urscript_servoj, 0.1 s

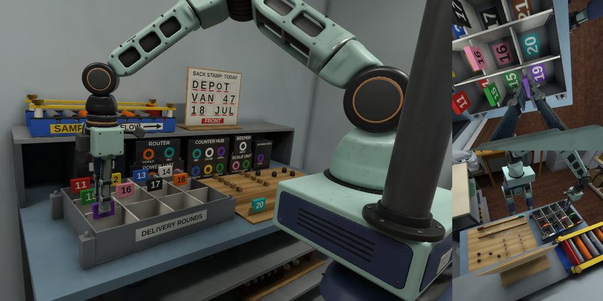R joints -14 53 37 91 -38 49 -28, 456 341 877, 0 0 -100, -100 -6 0, 11. Torso joints 391. Base. Camera -196 522 1171, 75 -62 -23, -62 -78 9
servoj([-0.2416, 0.9164, 0.6373, 1.5907, -0.6692, 0.8623, -0.4887])
rq_move(235)
set_torso([0.391])
set_base([0.000, 0.000, 0.0000])

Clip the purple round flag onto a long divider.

servoj([-0.2377, 0.9124, 0.6396, 1.5946, -0.6637, 0.8671, -0.4926])
rq_move(205)
set_base([0.000, 0.000, -0.0001])
